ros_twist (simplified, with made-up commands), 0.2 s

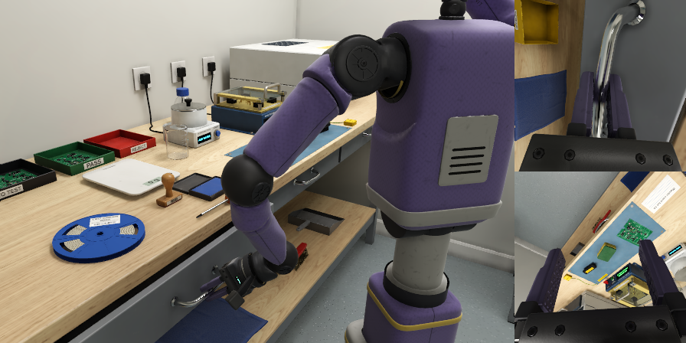R 323 33 630, 1 0 -100, 0 100 0, 68. L 109 404 49, 27 78 -56, 42 42 80, 12. Camera -594 454 603, 91 -19 -38, -21 -98 1

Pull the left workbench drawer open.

right_twist: {linear: {x: 0.003, y: -0.001, z: -0.006}, angular: {x: 0.00, y: 0.00, z: 0.00}}
right_gripper: {position: 0.068}
left_twist: {linear: {x: -0.160, y: -0.165, z: -0.005}, angular: {x: -0.31, y: 0.28, z: -0.02}}
left_gripper: {position: 0.000}
